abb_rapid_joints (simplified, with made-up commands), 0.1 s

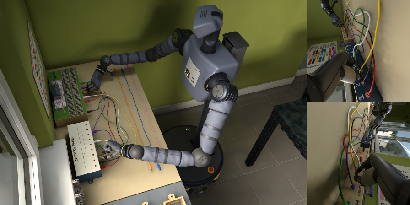R joints 17 36 -5 83 85 -51 -119, 636 -329 45, 82 -2 -57, 7 100 6, 0, tips 14 35 125, 16 56 126, 7 45 63, -10 43 56, -22 42 51. L joints 35 32 -39 83 72 -37 -100, 670 147 45, 82 -5 -57, 7 100 2, 0, tips 13 -36 124, 16 -57 126, 6 -45 63, -10 -43 56, -22 -42 51. Torso joints 683. Base. Camera 798 962 1413, -29 -59 -76, -92 38 5
T_ROB_R: MoveAbsJ [17.1,35.9,-4.9,82.8,85.0,-51.0,-119.3], v10, fine, tool0;
T_ROB_R: g_MoveTo 0.4;
T_ROB_R: Set_thumb [14.2,35.2,124.7];
T_ROB_R: Set_index [15.8,56.5,126.3];
T_ROB_R: Set_middle [6.6,44.7,63.2];
T_ROB_R: Set_ring [-9.8,43.4,56.0];
T_ROB_R: Set_little [-21.9,42.1,50.9];
T_ROB_L: MoveAbsJ [34.7,32.4,-38.7,83.3,72.3,-37.4,-99.5], v10, fine, tool0;
T_ROB_L: g_MoveTo 0.5;
T_ROB_L: Set_thumb [13.2,-35.8,124.5];
T_ROB_L: Set_index [16.0,-57.1,125.9];
T_ROB_L: Set_middle [6.1,-45.4,62.8];
T_ROB_L: Set_ring [-10.0,-43.0,55.9];
T_ROB_L: Set_little [-21.8,-42.0,50.8];
Set_torso [683.1];
Set_base [0.0,0.0,0.0];

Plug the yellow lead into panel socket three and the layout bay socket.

T_ROB_R: MoveAbsJ [17.9,35.7,-5.2,82.0,84.8,-51.1,-119.4], v40, fine, tool0;
T_ROB_R: g_MoveTo 0.0;
T_ROB_R: Set_thumb [15.4,47.2,120.8];
T_ROB_R: Set_index [17.9,44.1,122.0];
T_ROB_R: Set_middle [6.6,44.7,63.0];
T_ROB_R: Set_ring [-9.9,43.6,55.6];
T_ROB_R: Set_little [-21.5,42.1,50.9];
T_ROB_L: MoveAbsJ [35.1,32.0,-38.7,82.3,72.8,-37.4,-100.2], v40, fine, tool0;
T_ROB_L: g_MoveTo 0.0;
T_ROB_L: Set_thumb [14.8,-47.8,120.7];
T_ROB_L: Set_index [17.8,-45.9,121.7];
T_ROB_L: Set_middle [6.0,-45.4,62.6];
T_ROB_L: Set_ring [-10.1,-43.1,55.5];
T_ROB_L: Set_little [-21.4,-42.1,50.8];
Set_base [0.2,0.0,0.0];
